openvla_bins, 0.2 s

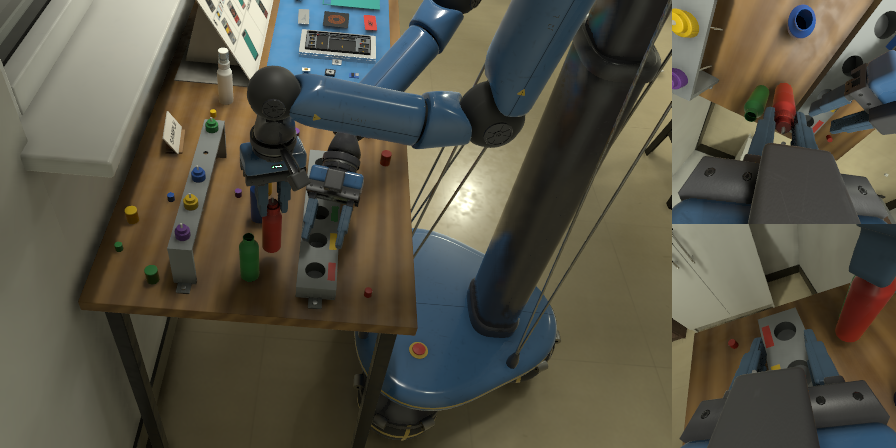R -23 24 1090, -23 95 -21, -97 -21 8, 50. L -106 -33 1024, -9 67 74, 95 -18 27, 24. Base. Camera 891, 8 -67 -74

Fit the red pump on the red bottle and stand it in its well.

128 128 128 128 128 128 134 134 133 121 135 81 79 0 128 128 128
